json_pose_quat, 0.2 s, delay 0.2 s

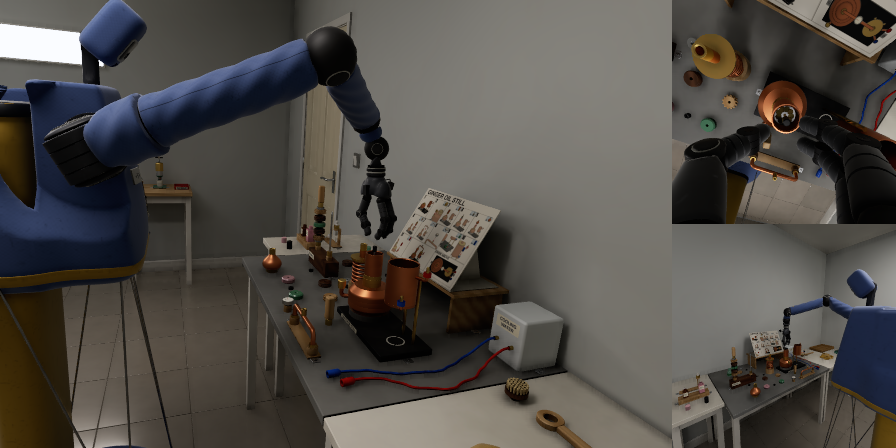R 858 -78 307, 5 -5 -100, 36 -93 6, 36, tips 0 -30 177, 15 29 178, -15 29 178. Base. Camera 253 -1334 656, 34 91 -23, 94 -34 7
{"arm": {"position": [0.858, -0.078, 0.307], "rotation": [0.027, 0.983, 0.183, 0.019], "gripper": 0.036, "thumb": [0.000, -0.030, 0.177], "index": [0.015, 0.029, 0.178], "middle": [-0.015, 0.029, 0.178]}, "base": [0.000, 0.000, 0.000]}

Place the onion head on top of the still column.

{"arm": {"position": [0.827, -0.031, 0.319], "rotation": [0.001, 0.977, 0.204, 0.062], "gripper": 0.089, "thumb": [0.000, -0.060, 0.177], "index": [0.015, 0.058, 0.178], "middle": [-0.015, 0.058, 0.178]}}
